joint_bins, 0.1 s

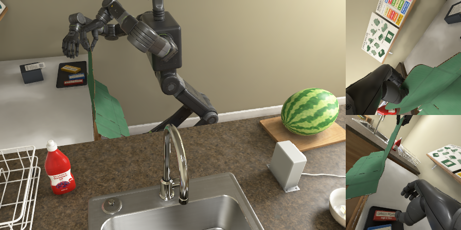R joints 62 39 -38 101 89 -74 -23, 497 -102 1017, 9 24 -97, 33 91 26, 45, tips 15 17 124, 21 76 125, 4 76 125, -13 77 122, -27 79 110. L joints 143 51 -99 126 83 -100 61, 396 236 1190, 13 37 -92, -99 1 -13, 0, tips 15 -37 124, 21 -49 125, 3 -49 125, -12 -49 122, -28 -49 109. Torso joints 270. Base. Camera 339 1565 1740, -21 -78 -59, -97 24 2

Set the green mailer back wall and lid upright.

128 128 128 128 128 128 128 118 128 128 128 128 128 128 128 128 128 128 128 128 128 128 128 123 129 126 128 124 131 129 0 128 128 128 128 128 128 128 128 128 128 128 128 128 128 128 128 128 128 128
